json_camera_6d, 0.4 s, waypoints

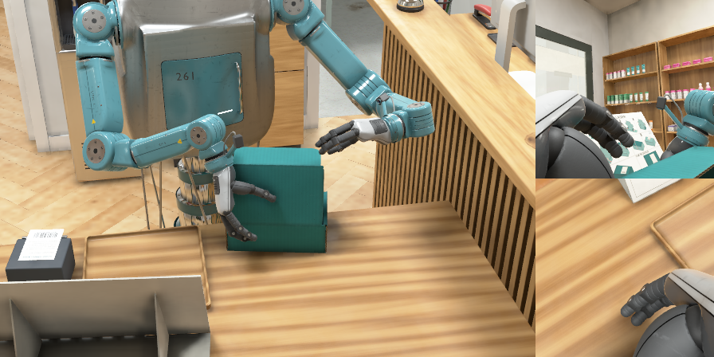R -16 85 1784, 82 49 31, -45 87 -19, 81, tips 14 -1 125, 21 94 126, 4 95 126. L 132 -68 1793, -84 46 28, 36 10 93, 54, tips 15 -10 123, 22 -80 126, 4 -79 126. Base. Camera 1913, -1 -85 -52
{"right": {"position": [-0.016, 0.085, 1.784], "rotation": [0.358, -0.014, -0.934, -0.452, 0.872, -0.186], "gripper": 0.081, "thumb": [0.014, -0.001, 0.125], "index": [0.021, 0.094, 0.126], "middle": [0.004, 0.095, 0.126]}, "left": {"position": [0.132, -0.068, 1.793], "rotation": [-0.396, -0.883, 0.253, 0.361, 0.104, 0.927], "gripper": 0.054, "thumb": [0.015, -0.010, 0.123], "index": [0.022, -0.080, 0.126], "middle": [0.004, -0.079, 0.126]}, "base": [0.000, 0.000, 0.000]}

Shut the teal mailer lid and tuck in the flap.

{"right": {"position": [-0.016, 0.085, 1.784], "rotation": [0.358, -0.016, -0.933, -0.451, 0.872, -0.188], "gripper": 0.080, "thumb": [0.015, 0.000, 0.125], "index": [0.021, 0.094, 0.126], "middle": [0.004, 0.095, 0.126]}, "left": {"position": [0.164, -0.011, 1.783], "rotation": [-0.371, -0.903, 0.217, 0.422, 0.044, 0.905], "gripper": 0.051, "thumb": [0.015, -0.014, 0.124], "index": [0.022, -0.080, 0.126], "middle": [0.004, -0.079, 0.126]}, "base": [0.000, 0.000, 0.000]}
